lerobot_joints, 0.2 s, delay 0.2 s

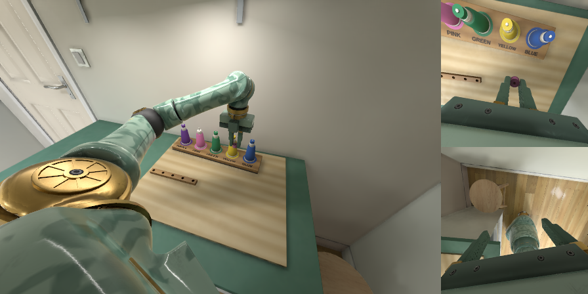R joints 105 74 -87 125 -124 119 -128, 388 -326 220, -1 0 -100, -65 -76 1, 110. L joints 71 59 -50 98 130 -137 110, 491 372 184, 0 -1 -100, 44 -90 0, 19. Torso joints 299. Base. Head 48 39. Camera 139 64 545, 52 58 -63, 74 -67 0
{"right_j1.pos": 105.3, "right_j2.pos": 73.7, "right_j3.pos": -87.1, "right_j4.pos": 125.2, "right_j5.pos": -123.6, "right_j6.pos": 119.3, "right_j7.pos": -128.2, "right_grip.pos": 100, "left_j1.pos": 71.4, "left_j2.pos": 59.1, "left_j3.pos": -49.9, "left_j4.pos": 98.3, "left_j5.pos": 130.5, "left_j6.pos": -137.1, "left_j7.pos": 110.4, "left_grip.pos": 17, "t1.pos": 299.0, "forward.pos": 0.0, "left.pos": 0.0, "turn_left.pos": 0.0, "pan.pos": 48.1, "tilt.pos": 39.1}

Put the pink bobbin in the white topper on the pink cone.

{"right_j1.pos": 105.2, "right_j2.pos": 73.6, "right_j3.pos": -87.1, "right_j4.pos": 125.2, "right_j5.pos": -123.6, "right_j6.pos": 119.2, "right_j7.pos": -128.1, "right_grip.pos": 100, "left_j1.pos": 67.9, "left_j2.pos": 64.6, "left_j3.pos": -43.0, "left_j4.pos": 87.3, "left_j5.pos": 128.1, "left_j6.pos": -137.7, "left_j7.pos": 93.4, "left_grip.pos": 12, "t1.pos": 299.8, "forward.pos": 0.0, "left.pos": 0.0, "turn_left.pos": 0.0, "pan.pos": 47.9, "tilt.pos": 39.2}
